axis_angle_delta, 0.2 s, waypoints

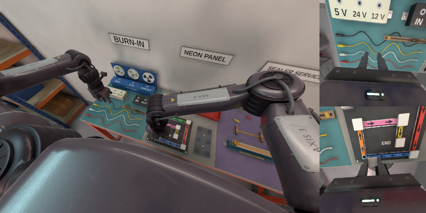R 289 98 892, 0 0 -100, 3 -100 0, 27. L 375 479 923, 0 0 -100, 3 -100 0, 26. Base. Camera 120 29 1474, 51 19 -84, 35 -94 0

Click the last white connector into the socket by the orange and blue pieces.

right position: -0.3 2.9 -0.3; rotation: 0.99 -0.13 0.05 0.3; gripper: 1.7
left position: 0.0 0.0 0.0; rotation: 0.91 0.32 -0.28 0.1
base: 0.0 0.0 0.0
